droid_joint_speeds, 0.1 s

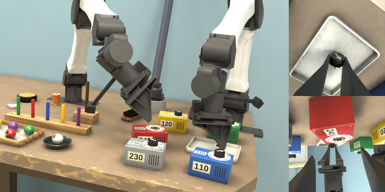R joints 39 31 79 50 43 -68, 363 67 89, -28 71 -64, -91 -41 -6, 75. L joints 13 6 120 56 90 -57, 313 277 30, -2 0 -100, 94 34 -2, 23. Camera 1200 283 348, -94 -25 -23, -28 96 9

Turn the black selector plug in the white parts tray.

[0.00, 0.00, 0.00, 0.00, 0.00, 0.00, 0.00, 0.01, 0.02, 0.08, -0.11, 0.00, 0.03, 0.83]
